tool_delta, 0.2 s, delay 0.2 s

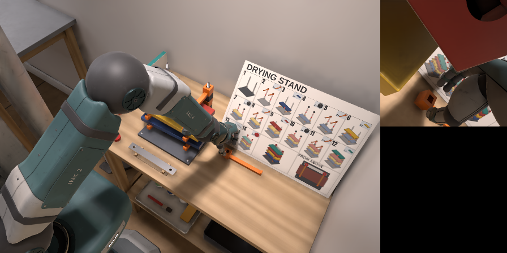R 132 820 547, 17 98 -12, 57 0 82, 40, tips 15 19 124, 23 74 125, 7 74 125. Base. Camera 874, 0 79 61, 100 -1 0

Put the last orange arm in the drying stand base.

R507502526500500500500t500499500i500501500m500501500 B500500500
